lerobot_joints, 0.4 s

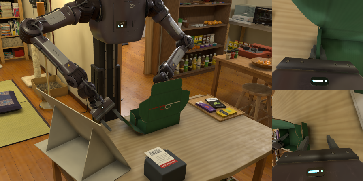R joints 50 74 -94 104 -18 2 115, 434 -247 826, 35 50 -79, -2 -84 -54, 62. L joints 28 39 -80 100 6 -60 76, 462 96 783, 60 -1 -80, -2 -100 0, 9. Torso joints 799. Base. Camera 1417 -823 1494, -75 53 -40, 56 83 3
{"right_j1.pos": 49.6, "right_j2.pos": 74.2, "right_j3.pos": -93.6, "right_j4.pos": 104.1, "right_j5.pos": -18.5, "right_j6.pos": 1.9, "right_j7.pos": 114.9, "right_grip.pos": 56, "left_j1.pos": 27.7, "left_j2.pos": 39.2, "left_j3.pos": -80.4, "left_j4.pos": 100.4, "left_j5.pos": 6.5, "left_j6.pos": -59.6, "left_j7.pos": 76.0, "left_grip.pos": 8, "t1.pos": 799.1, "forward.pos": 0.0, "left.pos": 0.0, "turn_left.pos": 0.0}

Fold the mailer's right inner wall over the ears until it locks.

{"right_j1.pos": 48.6, "right_j2.pos": 71.3, "right_j3.pos": -94.5, "right_j4.pos": 104.4, "right_j5.pos": -11.2, "right_j6.pos": 9.8, "right_j7.pos": 120.2, "right_grip.pos": 56, "left_j1.pos": 28.6, "left_j2.pos": 39.0, "left_j3.pos": -82.6, "left_j4.pos": 99.8, "left_j5.pos": 9.4, "left_j6.pos": -59.2, "left_j7.pos": 75.3, "left_grip.pos": 0, "t1.pos": 799.3, "forward.pos": 0.0, "left.pos": 0.0, "turn_left.pos": 0.0}
